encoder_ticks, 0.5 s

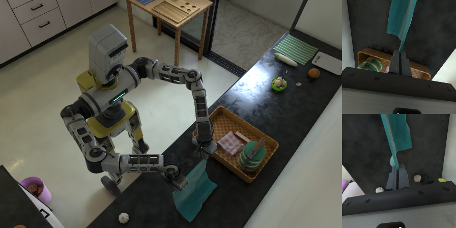R joints 102 17 -102 63 95 -79 -45, 596 -102 231, 21 0 -98, 98 1 21, 3. L joints 101 19 -100 65 94 -81 -43, 591 111 232, 20 0 -98, -98 -3 -20, 3. Torso joints 482. Base. Camera 841 -439 1386, -38 44 -81, 73 68 2
3207,2244,890,2769,3132,1146,1535,3,3199,2264,911,2789,3118,1127,1564,3,482,0,0,2048

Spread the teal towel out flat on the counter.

3141,2301,859,2915,3157,1148,1612,0,3128,2321,881,2939,3134,1137,1655,0,483,0,0,2048
